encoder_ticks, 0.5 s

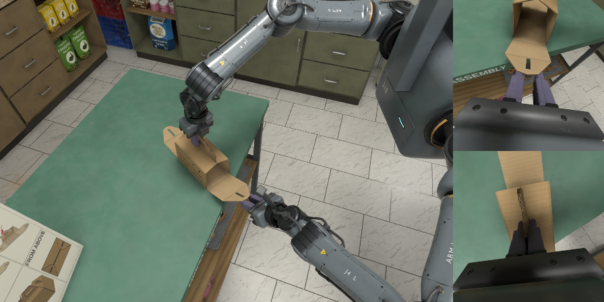R joints 102 -1 -124 55 -70 22 18, 625 -75 122, 8 -10 -99, -77 -63 0, 8. L joints 58 63 -98 120 -3 -17 -115, 462 114 55, 54 -64 -55, -77 -64 0, 22. Torso joints 425. Base. Camera 504 636 919, 2 -64 -77, -100 -1 -2
3204,2032,633,2677,1253,2294,2258,8,2712,2761,931,3417,2013,1851,737,22,425,0,0,2048

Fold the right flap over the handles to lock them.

3185,2033,629,2675,1267,2279,2261,0,2737,2710,979,3415,2038,1845,764,22,425,0,0,2048
